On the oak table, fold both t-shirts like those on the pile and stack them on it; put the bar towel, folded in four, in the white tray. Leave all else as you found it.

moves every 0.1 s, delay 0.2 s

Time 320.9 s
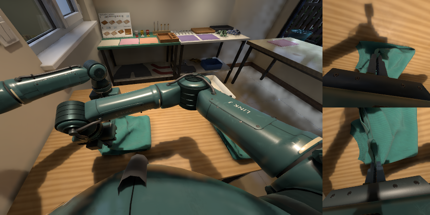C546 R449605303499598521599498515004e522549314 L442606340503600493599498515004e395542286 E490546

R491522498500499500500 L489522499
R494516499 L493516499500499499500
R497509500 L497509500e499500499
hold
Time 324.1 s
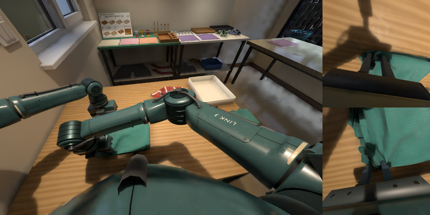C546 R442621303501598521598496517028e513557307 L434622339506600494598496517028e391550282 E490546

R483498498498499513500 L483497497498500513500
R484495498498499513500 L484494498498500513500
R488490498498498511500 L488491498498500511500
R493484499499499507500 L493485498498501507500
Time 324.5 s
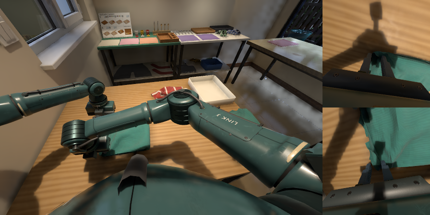C546 R435620302484597519598512518028e516558308 L428621338489599491598512517028e392548283 E490546

R496480499499500504503 L496480499499501504504
R502481500500500501500 L502480500500500501500
R507483501500500498506 L507483501500500498505
R513486502500500497500 L513485502500500497500
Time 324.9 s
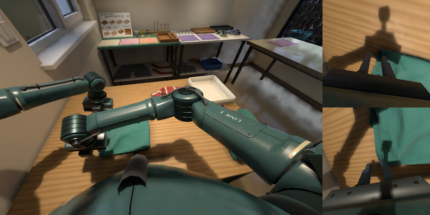C546 R433613301475595516596522519031e519557310 L425614338480597490596522516032e393544285 E490546

R517488503500500497500 L517487503
R517490503 L517491503500500498500
R513494502501500498500 L514494502e506495505
R507498501 L507497501
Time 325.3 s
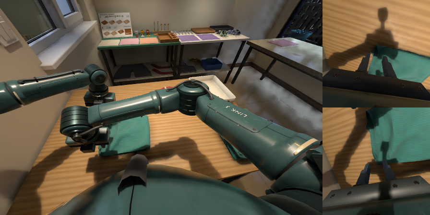C546 R439606302478596517596519519035e522554313 L431608339483598490597519516035e395542286 E490546

L502499500500500500503
hold
hold
R500500500
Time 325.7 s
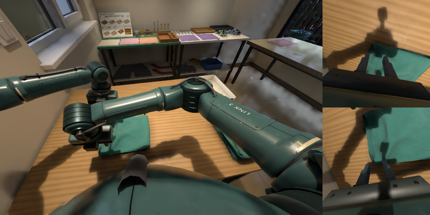C546 R441605303479596518597517519035e524552314 L434606339484598490597518516038e396540287 E490546

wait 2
R509500502 L510500502500500499500
R519500503500501500503 L521500503
R531500505 L533500505
R538501506500501499500 L541501506501501499500
R541501507 L544501507
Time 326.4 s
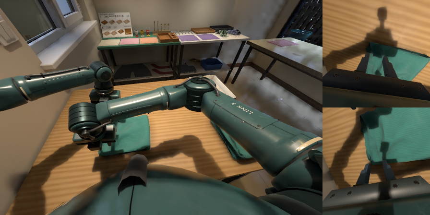C546 R446605303480596518597517519036e528552316 L439606340485598490597517516038e399540289 E490546

R541502507500501499500 L543502507500501499500e533502516
R540505508500502499500 L543504506500501499500e536501516
R539508508500502498500 L543507506500502499500
R539513507 L542513507
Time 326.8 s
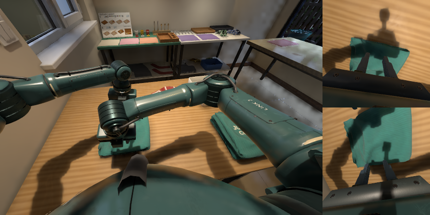C546 R463606306480596518597516517038e544553320 L457607343486598490598516515038e412542296 E490546

R538516506500502499500 L540516507501502499500
R531516505500502499500 L532515505
R521512504 L522511504500501499500
R510507502 L511507502
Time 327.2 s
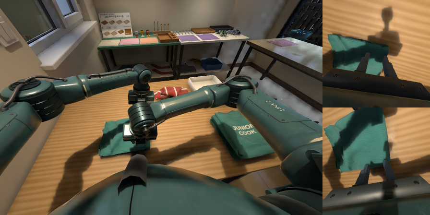C546 R480611309482597519598515515038e561555320 L475612346486599491598515512038e428546301 E490546

hold
R500500500
hold
hold
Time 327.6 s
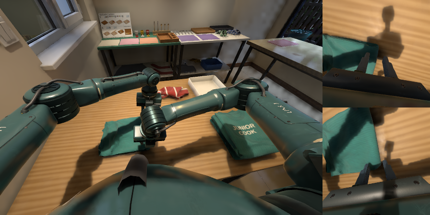C546 R486615310483597519598514514038e566556320 L481616347487599491598514511038e434548302 E490546

R499503500 L498503500
R498507500 L496507500500499500500
R498512500500499500500 L495512500
R499515500500498500500 L495515500500498500500
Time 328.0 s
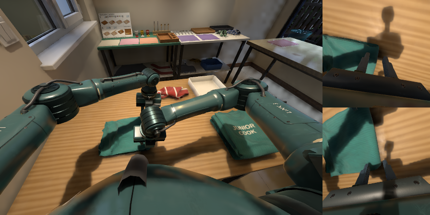C546 R486616310483597519598514514038e566556320 L481616347487599491598514512038e434549302 E490546

R499516500 L497517500
R499516500500499500500 L499516500
R500513500 L500513499
R501509500 L500509500
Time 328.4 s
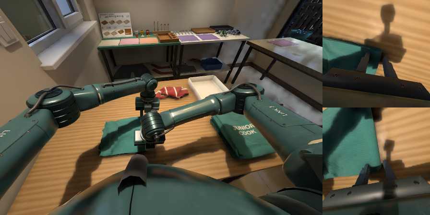C546 R485622310483597519598514516038e566560319 L479623347487599491598514514038e433552301 E490546

R501505500 L500505500
L500503500
hold
hold
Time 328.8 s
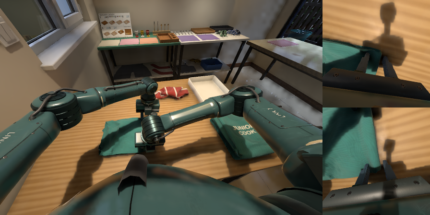C546 R485625310483597519598514516038e566562318 L479626347487599491598514514038e434554301 E490546

R499503500500500499494 L499502500500500500494
R498503500500500500489 L498502500500500500489
R496503500 L496502499
R496502500499500500490 L497502499500500499493
R497502499 L497502500
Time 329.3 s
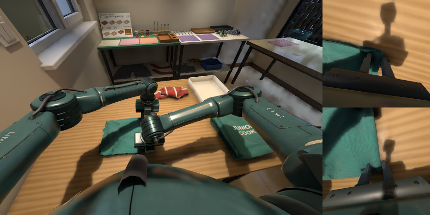C546 R484625310483597519598514516028e565562318 L478626347487599491598515514027e434554301 E490546

R498503500500500499495 L497503499500500499494e497498501
R498503500 L496503499500500500500
R497503500500500499492 L496503499500500500491
R497503500500500500492 L496503500500500500492
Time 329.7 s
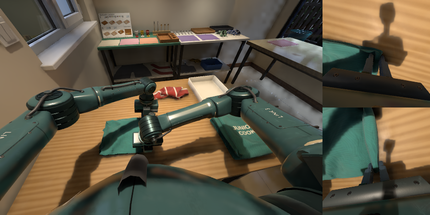C546 R483625310483597519598514516017e564562318 L477626347487599491598514514017e432553301 E490546

R497503500499500500495 L496503499500500500495
R497503499499500500495 L496503499499500500495
R497503499e495498501 L496504499499500500495
R498503499 L496504500
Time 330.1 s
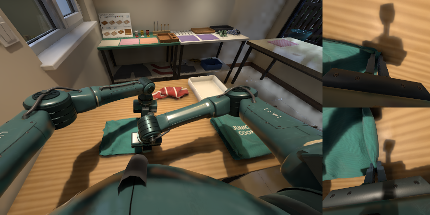C546 R481625310483597519598514516008e563562319 L476626346487599492598514514008e431553301 E490546

L497503500
hold
R499502499500500499500 L498502500
R498498499 L497498500
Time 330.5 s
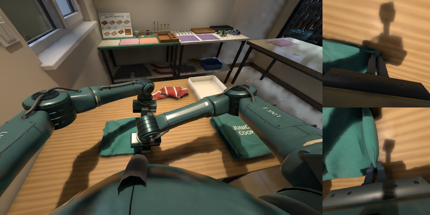C546 R481624310482597519598515516008e562561319 L476626346487599491598514513006e431553301 E490546

R498493499500500499500 L497492500500500499500
R496485499500500498500 L496485499501500498500
R495479499500500497500 L496479499501500497500
R494477498500500497500 L495477499500499497500
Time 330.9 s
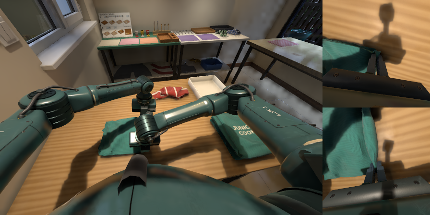C546 R480622309484597519598513516008e561560319 L475623346488599491598513514006e429552300 E490546

R494477498500500497500 L494477499500499497500
R493478499500499496500 L492478498501499496500
R493480499501499496500 L491479498501498496500
R494483499501499497500 L492483499500498497500
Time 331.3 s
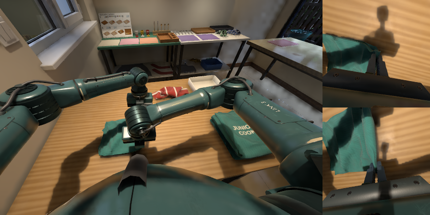C546 R478612309488597519598508516008e556556320 L472613345493599492599508515006e423548300 E490546

R496488499500500497500 L494489499500499497500e489492497
R497494499 L496494500
hold
hold
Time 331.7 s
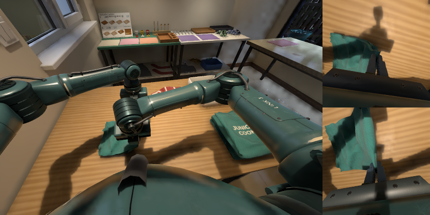C546 R475606308493598520598504517008e550551321 L469607345498600493598503517006e416544298 E490546

hold
hold
hold
hold
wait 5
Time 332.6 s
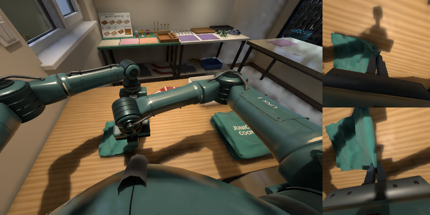C546 R475606308493598520598504517008e550551321 L469607345498600493599503517006e416544298 E490546

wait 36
R496491500500500499500 L498491500500500499500
R492481499501500498500 L494481499500500498500
R488471498501500497500 L490471498501500497500
R487463498501500496500 L488464498501500496500
R489460498501500495500 L488460498500500495500
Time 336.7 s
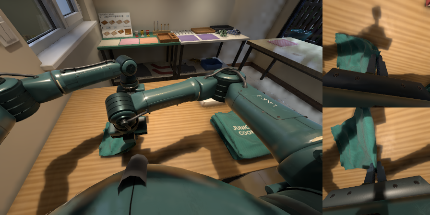C546 R473600308495598520598502517008e547549321 L467601345500600493599501517006e414542297 E490546

R492460499501500495500 L488459498500499495500
R495458501501498493500e486448495 L489458500501497494500e484482492
R497456503502496492500e488436492 L489456502502494492500e485482490
R498455505502495491500e490441487 L489455504502493491500e486484490
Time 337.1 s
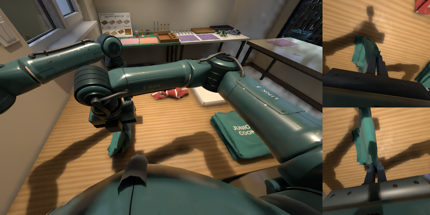C546 R469583307502598522598494518008e538539321 L462584344507600494598494518006e407536294 E490546

R499457508502494491500e491447483 L490458505502493491500
R500463510503493491500e493455482 L491464507502492491500
R501471511503491492500e495468485 L493471507503490492500
R502477513503488494500e501479490 L495477508503487494500
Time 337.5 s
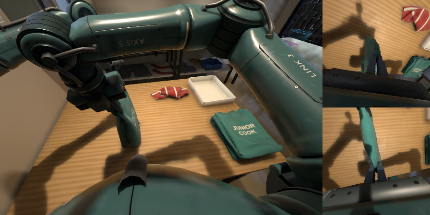C546 R468563310513596526595481525008e533512315 L458565346521598499594480528006e401529290 E490546

R505480516503486495500e507482493 L495481510503485495500
R509483519504485496500e512482494 L495483510503484496500
R511484521504485496500e516486497 L495484510503484496500
R513486523504485496500 L496486511503484496500
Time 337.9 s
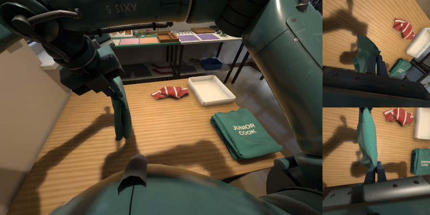C546 R470553316516593533586471541008e534501310 L455555350529595509584470545006e397526287 E490546

R515487524503484496500 L496487512503484496500
R516488526503484496500 L496488511503484496500
R516489526504485496500 L496489510504484495500
R515491526504485495500 L496491510504484495500
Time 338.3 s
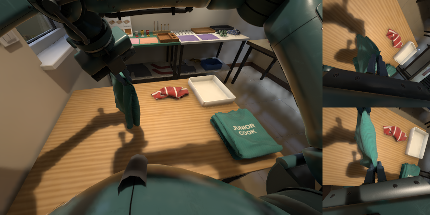C546 R476547326512591541572464559008e542497310 L453548354531593521569463562006e396523286 E490546

R514492526503485495500 L497492510503484496500
R512493526503484496500 L498494510503484497500
R510494526504484498500 L499495510503484498500
R509495526504484499500 L499495509503484498500
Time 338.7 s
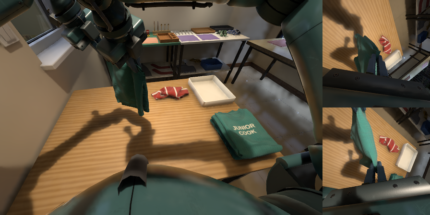C546 R482543338508588547555456571008e551497312 L451544359530589533549456575006e394523284 E490546

R508496527503484499500 L500495509503484499500e502491499
R508496528503484499500e520512505 L500495509503484500500
R508495528503484499500e519513505 L501495509503483500500
R507496528503484500500 L502496509503483499500
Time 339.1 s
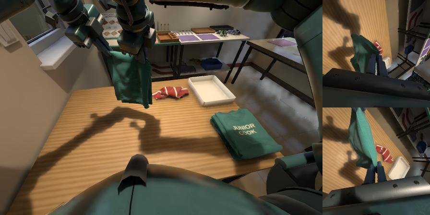C546 R486541350497585553535452580008e560500313 L451542363522587544529451582006e395520284 E490546

R506496529503484500500 L503497508503484499500
R506497530504484499500 L504497508503484499500
R505497530504483499500 L504497508503483499500
R505498530503483499500 L505498508503483500500
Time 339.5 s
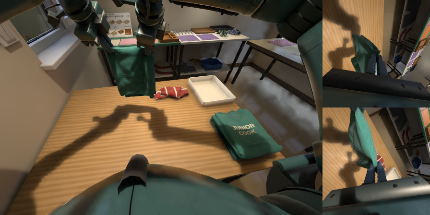C546 R489540362484583554515448584008e568505315 L452541367511585552507447585006e397517285 E490546

R505498530503484500500 L505499507503484500500
R504499524502487500500 L505499506503487499500
R503499517502491499500 L503499504502491499500
R501499509 L501499502501495500500
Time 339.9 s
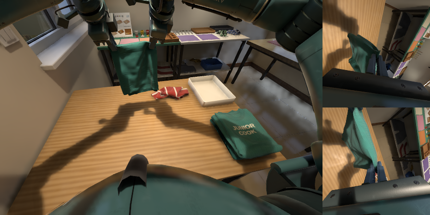C546 R491539376472580552495444583007e572510316 L454540370498582557487443581006e403515288 E490546

R500500503501498500500
hold
hold
hold
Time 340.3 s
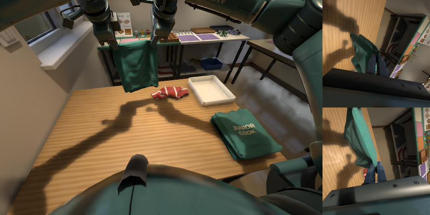C546 R491539379469580552489443581007e572512317 L455540371494581558481442579006e405514289 E490546

hold
hold
hold
B500498500
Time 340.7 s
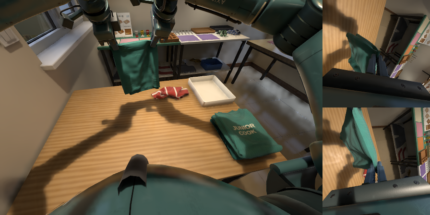C546 R491539379469580552489443581007e572512317 L455540371495581558481442579006e405514289 E490546

B499496500
B497493500
B496490500
B495487500
